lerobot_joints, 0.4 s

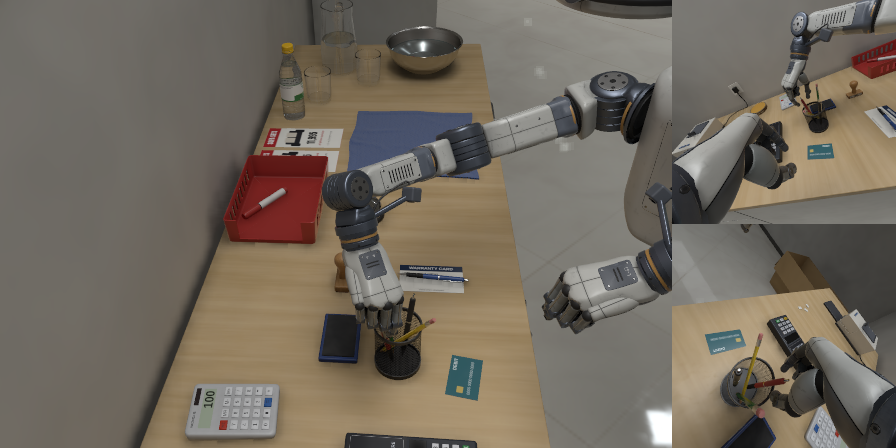R joints 75 30 -49 41 87 -88 -67, 568 -216 134, -2 -6 -100, 30 95 -6, 19, tips 15 23 124, 15 70 125, 6 44 74, -10 40 66, -21 39 59. L joints 91 48 -85 126 64 -53 59, 415 -3 211, 3 -31 -95, -84 51 -20, 10, tips 15 -29 124, 15 -64 126, 6 -43 74, -10 -40 66, -22 -39 60. Torso joints 646. Camera 1027 299 888, -46 -63 -63, -78 63 -5
{"right_j1.pos": 75.1, "right_j2.pos": 29.8, "right_j3.pos": -48.7, "right_j4.pos": 41.2, "right_j5.pos": 86.7, "right_j6.pos": -88.1, "right_j7.pos": -66.7, "right_grip.pos": 20, "right_thumb_x.pos": 15.0, "right_thumb_y.pos": 23.3, "right_thumb_z.pos": 124.0, "right_index_x.pos": 15.4, "right_index_y.pos": 70.4, "right_index_z.pos": 125.3, "right_middle_x.pos": 6.4, "right_middle_y.pos": 44.0, "right_middle_z.pos": 73.6, "right_ring_x.pos": -10.1, "right_ring_y.pos": 40.0, "right_ring_z.pos": 65.9, "right_little_x.pos": -21.5, "right_little_y.pos": 39.3, "right_little_z.pos": 59.3, "left_j1.pos": 90.8, "left_j2.pos": 48.1, "left_j3.pos": -84.8, "left_j4.pos": 125.6, "left_j5.pos": 64.0, "left_j6.pos": -52.6, "left_j7.pos": 58.8, "left_grip.pos": 10, "left_thumb_x.pos": 14.9, "left_thumb_y.pos": -29.0, "left_thumb_z.pos": 124.4, "left_index_x.pos": 15.2, "left_index_y.pos": -64.5, "left_index_z.pos": 125.8, "left_middle_x.pos": 6.3, "left_middle_y.pos": -43.5, "left_middle_z.pos": 74.1, "left_ring_x.pos": -9.8, "left_ring_y.pos": -40.5, "left_ring_z.pos": 65.6, "left_little_x.pos": -21.5, "left_little_y.pos": -39.1, "left_little_z.pos": 59.6, "t1.pos": 646.1}

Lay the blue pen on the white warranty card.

{"right_j1.pos": 71.9, "right_j2.pos": 35.8, "right_j3.pos": -52.8, "right_j4.pos": 58.5, "right_j5.pos": 79.6, "right_j6.pos": -79.6, "right_j7.pos": -36.8, "right_grip.pos": 20, "right_thumb_x.pos": 15.1, "right_thumb_y.pos": 23.2, "right_thumb_z.pos": 124.1, "right_index_x.pos": 15.3, "right_index_y.pos": 70.5, "right_index_z.pos": 125.2, "right_middle_x.pos": 6.4, "right_middle_y.pos": 44.1, "right_middle_z.pos": 72.9, "right_ring_x.pos": -10.2, "right_ring_y.pos": 39.9, "right_ring_z.pos": 65.7, "right_little_x.pos": -21.2, "right_little_y.pos": 39.3, "right_little_z.pos": 59.3, "left_j1.pos": 90.7, "left_j2.pos": 48.1, "left_j3.pos": -84.9, "left_j4.pos": 125.6, "left_j5.pos": 63.9, "left_j6.pos": -52.5, "left_j7.pos": 58.9, "left_grip.pos": 10, "left_thumb_x.pos": 15.0, "left_thumb_y.pos": -29.0, "left_thumb_z.pos": 124.4, "left_index_x.pos": 14.8, "left_index_y.pos": -64.3, "left_index_z.pos": 125.8, "left_middle_x.pos": 6.1, "left_middle_y.pos": -43.5, "left_middle_z.pos": 74.0, "left_ring_x.pos": -9.9, "left_ring_y.pos": -40.4, "left_ring_z.pos": 65.7, "left_little_x.pos": -21.0, "left_little_y.pos": -38.9, "left_little_z.pos": 58.9, "t1.pos": 646.7}
